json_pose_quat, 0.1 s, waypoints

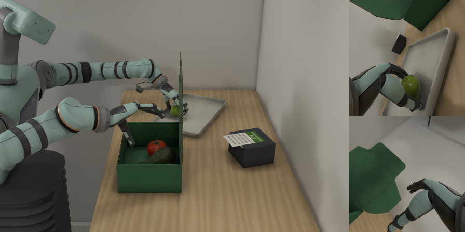R 502 -242 1120, 58 27 -76, 69 33 65, 81, tips 13 -10 103, 18 89 104, 3 90 105. L 586 364 887, 32 7 -95, -69 71 -17, 66, tips 12 0 105, 17 -78 105, 4 -79 105. Base. Camera 571 -1232 1627, 0 90 -43, 100 0 0
{"right": {"position": [0.502, -0.242, 1.120], "rotation": [0.184, 0.503, 0.793, 0.290], "gripper": 0.081, "thumb": [0.013, -0.010, 0.103], "index": [0.018, 0.089, 0.104], "middle": [0.003, 0.090, 0.105]}, "left": {"position": [0.586, 0.364, 0.887], "rotation": [0.162, -0.382, 0.909, -0.028], "gripper": 0.066, "thumb": [0.012, 0.000, 0.105], "index": [0.017, -0.078, 0.105], "middle": [0.004, -0.079, 0.105]}, "base": [0.000, 0.000, 0.000]}

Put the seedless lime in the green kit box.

{"left": {"position": [0.586, 0.364, 0.888], "gripper": 0.067, "thumb": [0.012, 0.001, 0.105], "index": [0.017, -0.079, 0.105]}, "base": [0.000, 0.001, 0.000]}
